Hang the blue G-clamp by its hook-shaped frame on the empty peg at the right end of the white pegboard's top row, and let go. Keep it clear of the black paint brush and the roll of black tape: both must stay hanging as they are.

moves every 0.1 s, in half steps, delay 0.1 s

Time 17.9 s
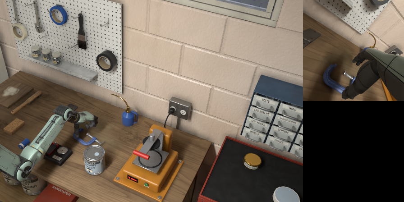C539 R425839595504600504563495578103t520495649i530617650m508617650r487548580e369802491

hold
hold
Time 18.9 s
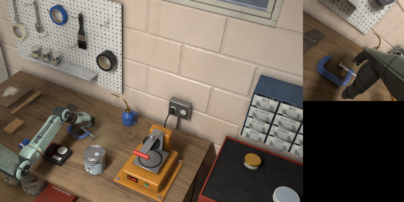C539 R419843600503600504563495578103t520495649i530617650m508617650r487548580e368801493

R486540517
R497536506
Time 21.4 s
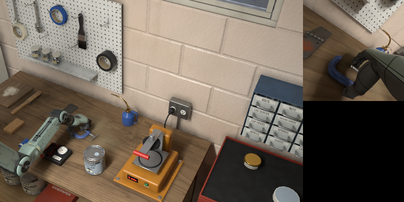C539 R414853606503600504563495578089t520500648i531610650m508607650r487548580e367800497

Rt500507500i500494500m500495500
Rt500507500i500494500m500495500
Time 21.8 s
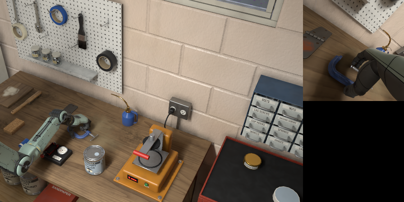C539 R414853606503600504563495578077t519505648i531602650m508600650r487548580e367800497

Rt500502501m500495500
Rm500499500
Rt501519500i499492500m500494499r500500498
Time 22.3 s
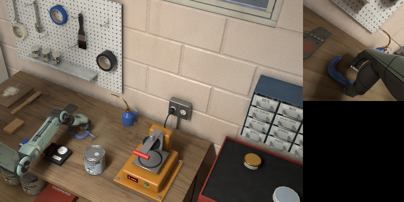C539 R414853606503600504563495578075t519505649i531602650m508597650r487548580e367800497

Ri499479498r500500496
Rt503545492i499479498m499479495r500500497
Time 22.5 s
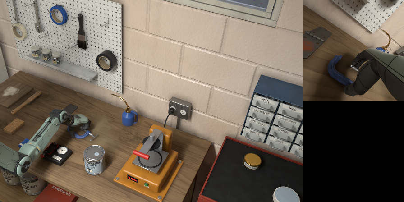C539 R414853606503600504563495578071t520508649i530599650m509597650r487548577e367800497

Rm498478494r500500497
Rr500500497
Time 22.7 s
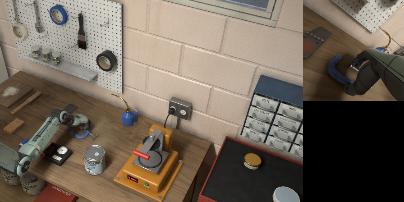C539 R414853606503600504563495578070t519508649i530598650m509597650r487548575e367800497

Rr500501497
hold
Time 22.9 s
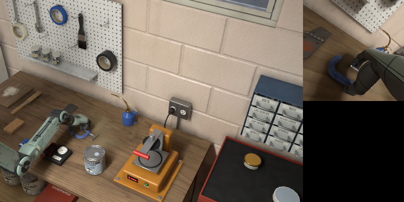C539 R414853606503600504563495578070t519508649i529598650m508597650r487548573e367800497

Rr500501497
hold
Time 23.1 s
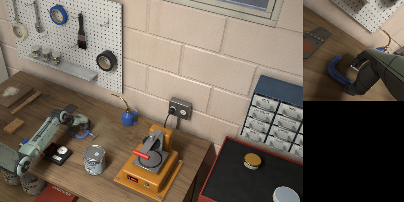C539 R414853606503600504563495578070t519508649i529598650m508597650r487549571e367800497

hold
Rr500501498
hold
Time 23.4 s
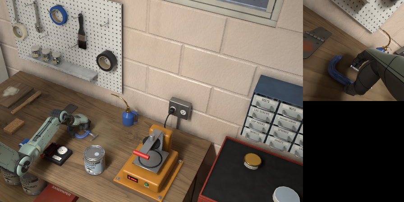C539 R414853606503600504563495578070t519508649i529598650m508597650r486550568e367800497

hold
Ri500481497r500501499
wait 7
R501496499
R501488499
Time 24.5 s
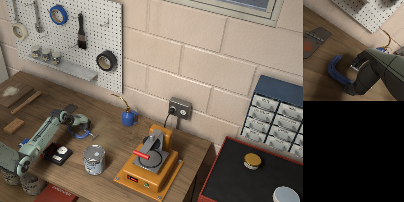C539 R414853606503600504563495578070t519508649i529598650m508596650r486551567e367800497

R500478500
R500470503
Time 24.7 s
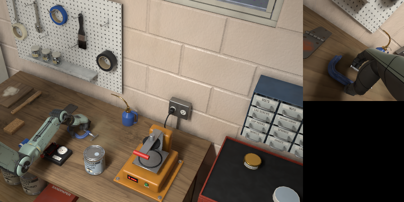C539 R414853606503600504563495578070t519508649i529598650m508596650r486551567e367800496

R500464500
R500456500
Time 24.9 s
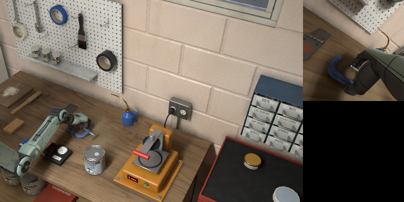C539 R414850606503600504563495578070t519508649i529598650m508596650r486551567e367800497

R500450500
R500450500t502545492i501481498
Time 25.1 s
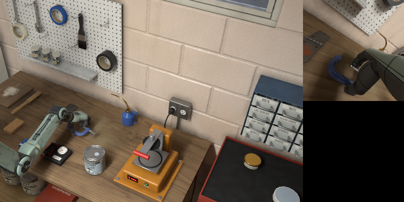C539 R414846606503600504563494578070t519508649i529598650m508596650r486551567e367800497

R500454500
R500460500
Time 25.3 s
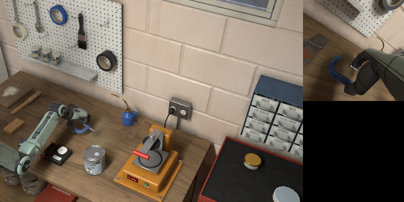C539 R414840606504600505563494578070t519508649i529598650m508596650r486551567e367800497

R500468500
R500476500
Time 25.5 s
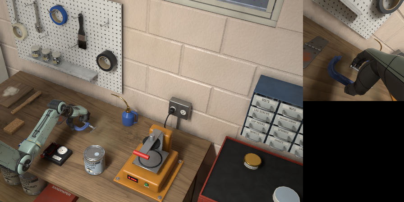C539 R414837606503600505563494578070t518508649i530598650m509597650r486551567e367799498

R500486500
hold
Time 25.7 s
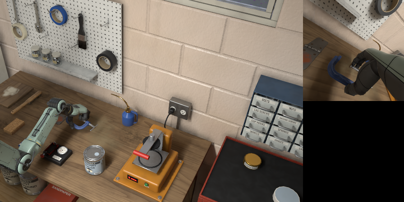C539 R414834606503600504563494578070t518508649i530598650m509597650r486551567e367799499

hold
R500484500
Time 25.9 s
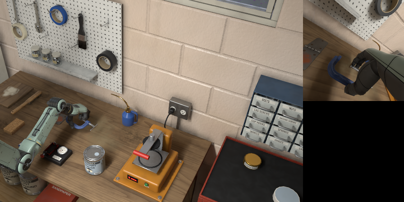C539 R414834606503600504563495578070t518508649i530598650m509597650r486551567e367799499

R501472501
R503458503503502500500
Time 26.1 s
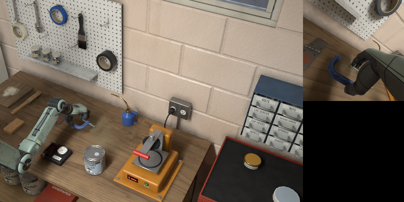C539 R414833606503600504563495578070t518508649i530598650m509597650r486551567e368799499

R503450506503506500500t505545492
R507436510506510500500
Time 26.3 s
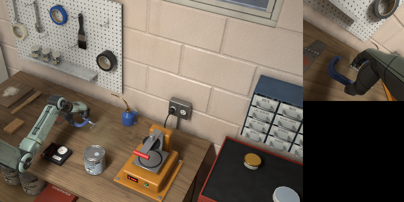C539 R415828607503600505563494577070t518508649i530598650m509597650r486551567e368798500

R508426514511514500500
R511422517514518500500
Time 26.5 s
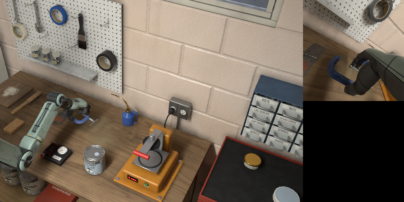C539 R415822608504600507566492575070t519508649i530598650m509597650r486551567e369797502

R511424517516522502500
R512428519518522502500
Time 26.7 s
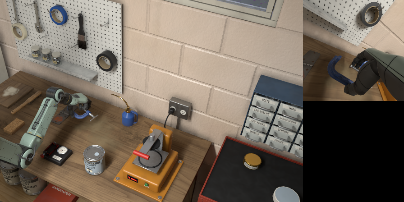C539 R416814610504599512571489569070t519508649i530598650m509597650r486551567e369796505

R512436516518522502500
R512440516521522502500
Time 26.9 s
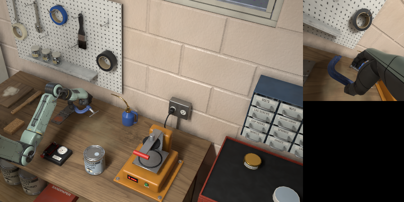C539 R417808612504598517576486564070t519508649i530598650m509597650r486551567e369794507

R512442516521522502500
R511446514520522503500
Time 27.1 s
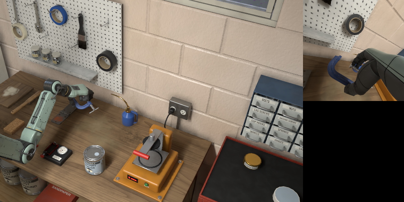C539 R419799615506596526582481554070t519508649i530598650m509597650r486551567e369793509

R511446514521520502500
R511448514523520500500
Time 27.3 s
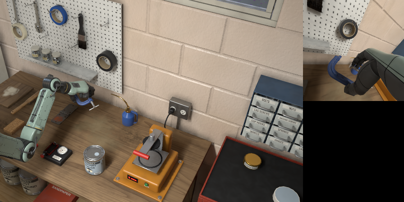C539 R421793617507594533587478545070t519508649i530598650m509597650r486551567e370792511

R510448513523520503500
R508448511523518503500
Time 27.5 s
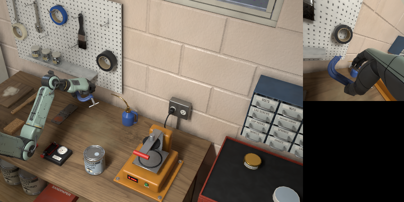C539 R422788619509591540590475536070t519508649i530598650m509597650r486551567e369791512

R510450510524518502500
R510452510524518502500
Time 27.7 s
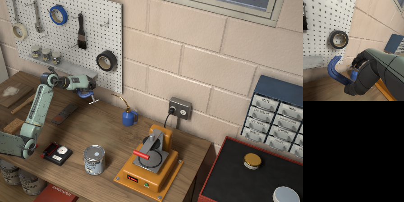C539 R423782621511587547593474527070t519508649i530598650m509597650r486551567e369790514

R510450510524518502500
R508448509524516502500
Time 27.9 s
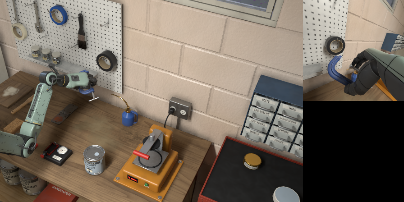C539 R425777622514583554594473518070t519508649i530598650m509597650r486551567e369789515

R506450509527516502500
R507450507527516502500
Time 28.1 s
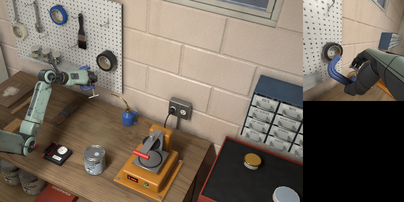C539 R426771624517578561596472509070t518508649i530598650m509597650r486551567e369789516

R507450507525514503500
R507448507527514502500t506545492m498479495
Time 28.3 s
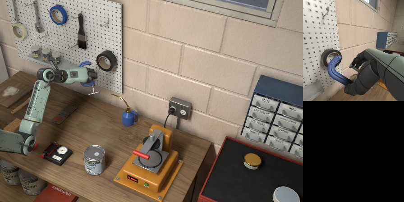C539 R427766625520571567596473500070t518508649i530598650m509597650r486551567e368788517

R506450506527514502500
R506450506527512502500
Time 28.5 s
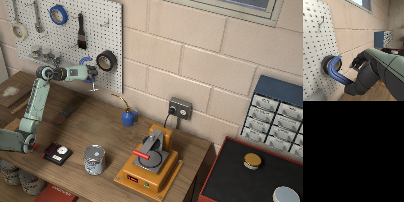C539 R428760627523564573596474492070t518508649i530598650m508597650r486551567e368787518

R506448506527512502500
R506448506527512502500
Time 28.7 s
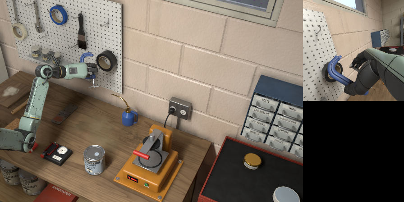C539 R429754628526557578596476485070t519508649i530598650m508597650r486551567e368786519

R506448506530510502500
R506448506530510502500
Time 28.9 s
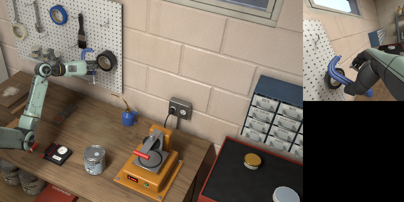C539 R429748629529549582595479478070t519508649i530598650m508597650r486551567e368785521

R506448506527510502500
R504446507528510501500
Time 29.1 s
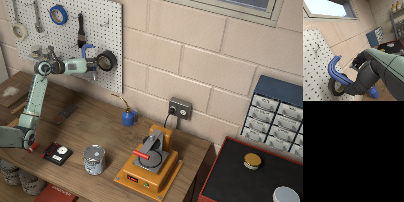C539 R430742630532539586595483473070t519508649i530598650m508597650r486551567e367784522

R503446509530508502500
R504446513530506502500
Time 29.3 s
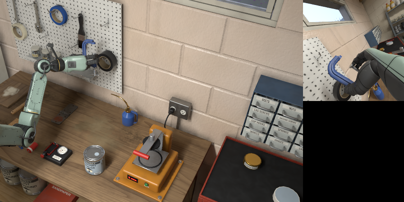C539 R431736631535530589594487467070t519508649i530598650m508597650r486551567e367782524

R507448516530506502500
R510448519528506501500
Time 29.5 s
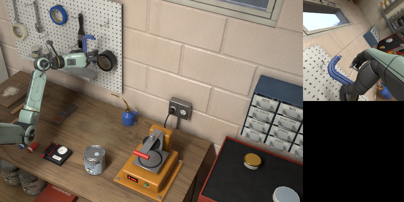C539 R432730633537520591593492464070t519508649i530598650m508597650r486551567e367780526

R511452526525506500500
R512460533523504500500
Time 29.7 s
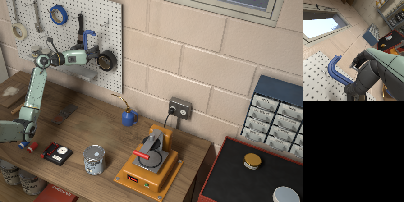C539 R433724635539510591592496461070t519508649i530598650m508597650r486551567e368778529

R515470536517502500500
R515482530508500500500
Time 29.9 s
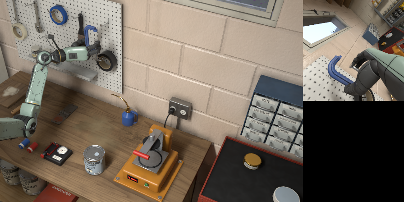C539 R434719639541502591591500459070t519508649i530598650m508597650r486551567e368774532

R512490521
hold
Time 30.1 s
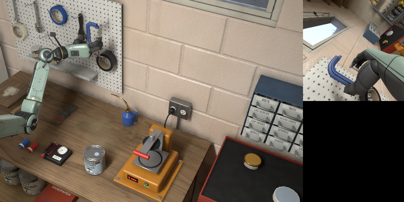C539 R436717643541499591591502459070t519508649i530598650m508597650r486551567e369771534

R500496500
hold
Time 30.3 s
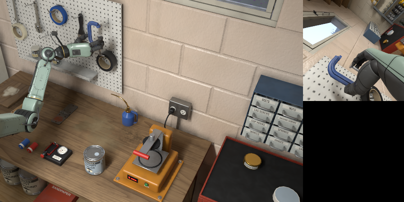C539 R437717644541499591591502459070t519508649i530598650m508597650r486551567e370770535

hold
hold
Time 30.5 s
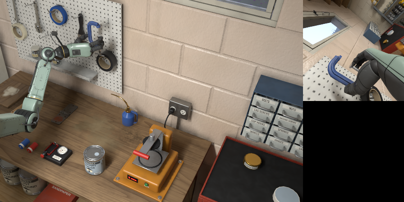C539 R437717644541499591591502459070t519508649i530598650m508597650r486551567e369770535

hold
hold
R499496496
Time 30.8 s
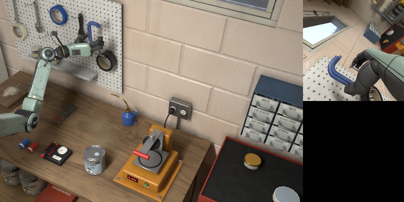C539 R437717644541499591591502459070t519508649i530598650m508597650r486551567e369770535

hold
hold
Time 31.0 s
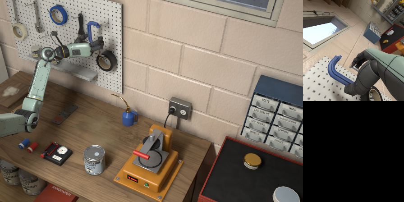C539 R437717644541499591591502459070t519508649i530598650m508597650r486551567e369770535

hold
R504498507t507545491m498479495
R510498519
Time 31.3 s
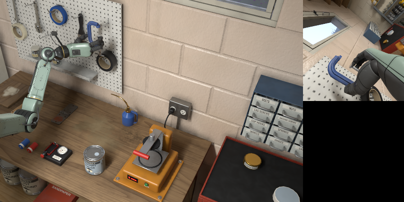C539 R437717644541499591591502459070t519508649i530598650m508597650r486551567e369770535

R515498527501498501500
R519498534
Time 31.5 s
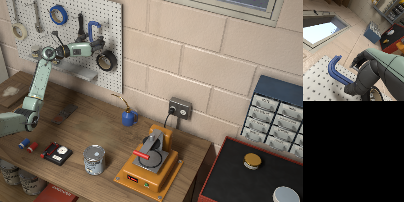C539 R438717646541499591591502459070t519508649i530598650m508597650r486551567e370768536

R521498539
R522496540
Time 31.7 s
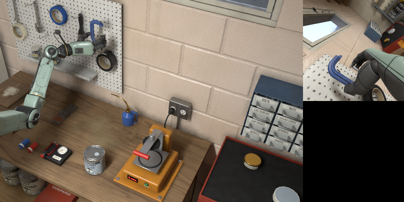C539 R440718650540499592592503460070t520509649i530598650m508597650r486551567e371765538

R522498543
R520500541
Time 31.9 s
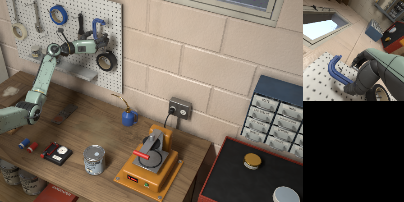C539 R442718655540499592592503460070t520509649i530598650m508597650r486551567e373761541

R516510534
R512520524t504544491i501480497
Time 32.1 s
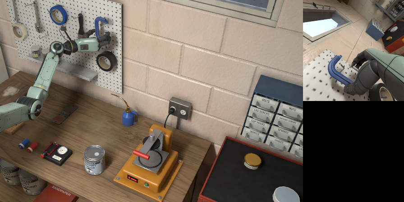C539 R444718659540499592592503460070t520509649i530599650m508597650r486551567e374756544

R507522513
R503518503
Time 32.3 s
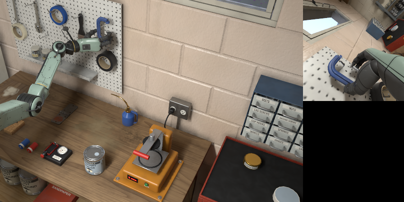C539 R446721664540499592592502460070t520509649i530598650m508597650r486551567e375753545

R500514497
R497512497
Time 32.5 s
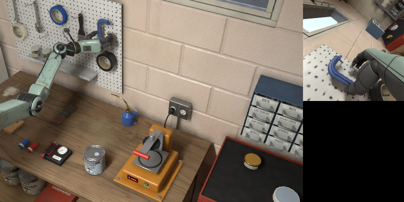C539 R447723664540499592592503460070t519508649i530598650m508597650r486551567e375753545

hold
R499500499
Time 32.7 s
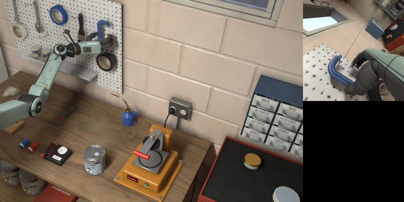C539 R447725664540499592592503460070t519508649i530598650m508597650r486551567e375754545

hold
hold
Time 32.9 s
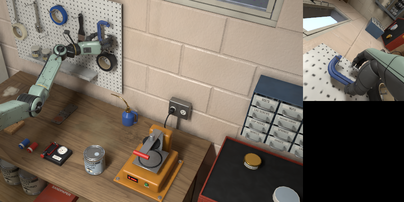C539 R447725664540499592592503460070t519508648i530598650m508597650r486551567e375754545

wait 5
Rt502523498i501490499m499489498
Rt500501500i500499500m500499500
